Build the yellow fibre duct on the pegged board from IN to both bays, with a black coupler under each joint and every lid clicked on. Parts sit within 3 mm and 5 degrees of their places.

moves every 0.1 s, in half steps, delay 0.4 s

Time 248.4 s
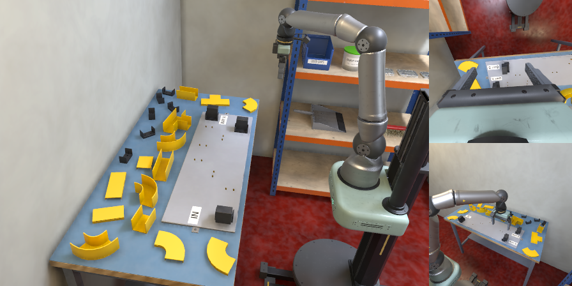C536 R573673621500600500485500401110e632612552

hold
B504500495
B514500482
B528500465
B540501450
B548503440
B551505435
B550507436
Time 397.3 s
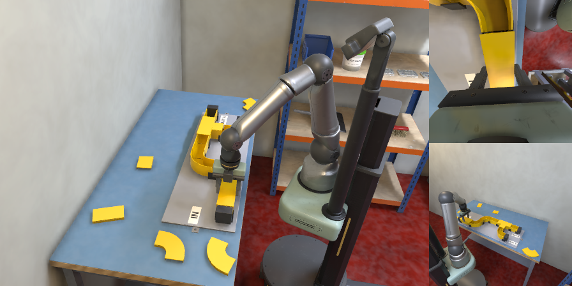C536 R517736496499600500599501486059e585629530

hold
hold
R500500500500500500500
hold
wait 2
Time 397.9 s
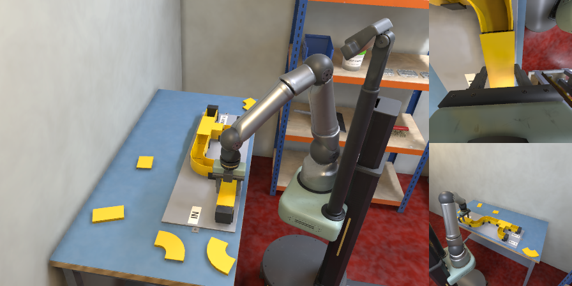C536 R517736496499600500599501486059e586629530

R500500500500500500513
hold
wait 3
R499496497
R498486487501498498500
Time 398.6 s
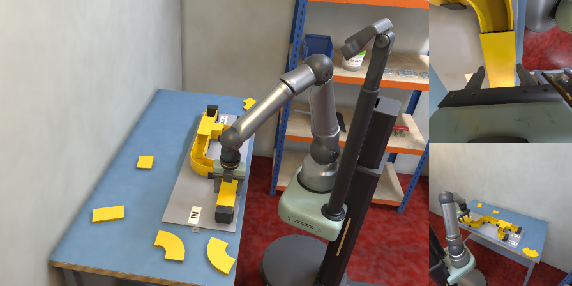C536 R517736496499600500599501486072e586629530

R496472469501492498500
R493466447500486500505
R489468422500480500500
R485474402500476500500
R484484393500474500500
R485496389500474500500
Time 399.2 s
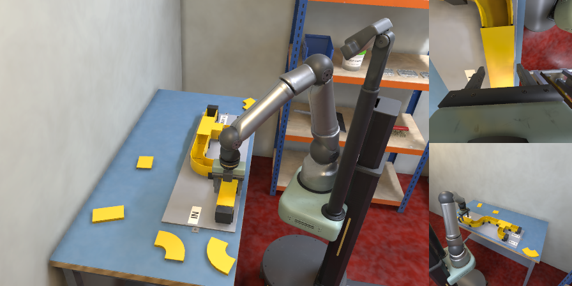C536 R517732491500600501599500490074e585629529

R484508387498474499500
R484518393497474501500
R485534402499476502500
R487550413500478500500e464550439
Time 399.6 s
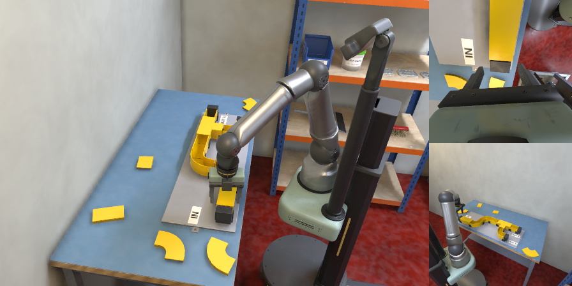C536 R514727469500600501600500508077e577634519

R489558433498484499500
R495552454497488501500
R496534475
R498520489
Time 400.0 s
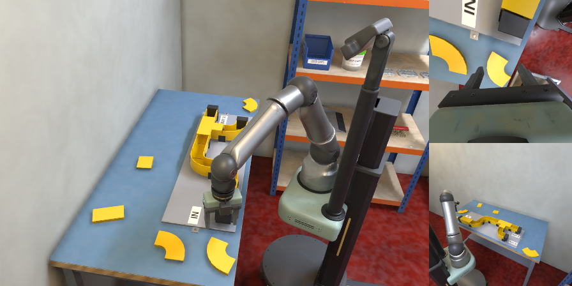C536 R510732446500600501596500527077e568645506

R498508499500500500500
hold
hold
R500500500
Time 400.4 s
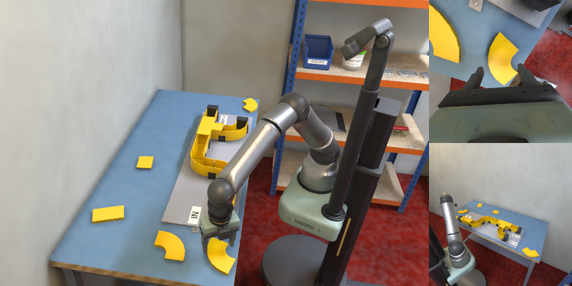C536 R509742437500600500594500534077e564650500

R500504500
R500512500
R500522500
R500532500
R500534500
